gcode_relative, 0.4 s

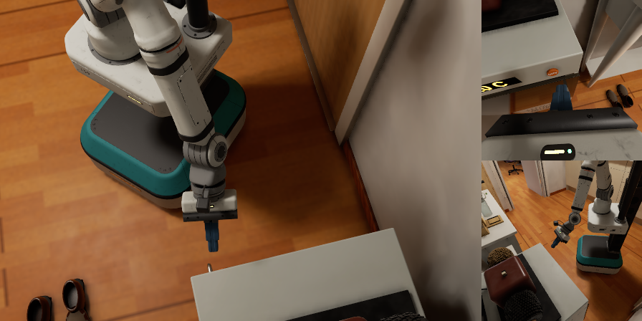R 390 490 776, 57 40 -71, 57 -82 -1, 0. Camera 568 669 1899, -31 -19 -93, -52 85 0

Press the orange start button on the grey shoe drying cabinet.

G91 G1 X2.8 Y8.6 Z-1.7 A0.0 B0.0 C0.0 S0.1
